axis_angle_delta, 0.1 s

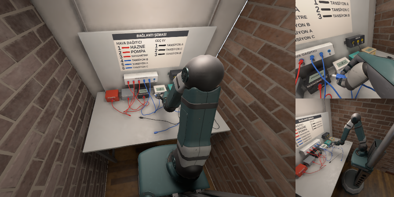R 550 13 192, 56 51 -65, 67 -74 0, 6, tips 15 28 124, 17 52 125, 6 45 63. Base. Head -7 50. Camera 16 164 811, 64 -8 -77, -12 -99 0

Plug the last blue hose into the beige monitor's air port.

position: -0.2 -1.4 0.7; rotation: 0.26 0.56 -0.78 2.5; gripper: 0.0; thumb: 0.3 1.5 -0.4; index: 0.3 -1.4 -0.6; middle: 0.0 0.0 0.0
